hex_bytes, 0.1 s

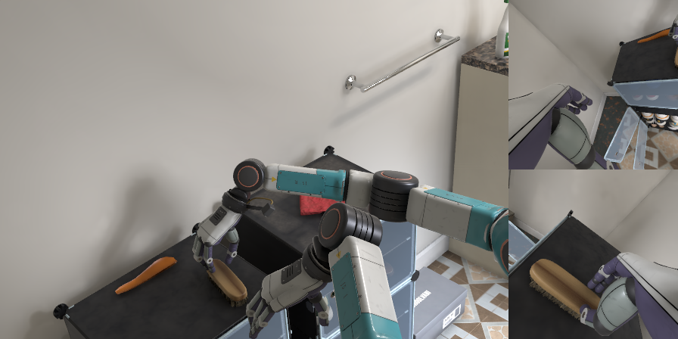R -184 1001 1184, -5 100 -4, -85 -6 -53, 30, tips 15 27 120, 21 71 122, 4 74 123, -13 73 119, -27 75 108. L -26 809 798, 0 100 0, 100 0 -6, 93, tips 15 10 122, 21 -103 119, 4 -105 123, -13 -106 119, -28 -102 98. Camera 1057, -6 54 84, 99 10 0

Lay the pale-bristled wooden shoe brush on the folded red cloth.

85B8277EA8008008006528087D37F97FF82F7F980082980280082C8007FF81C7F2800800800800800800000800800800800800800800800800800800800800800800
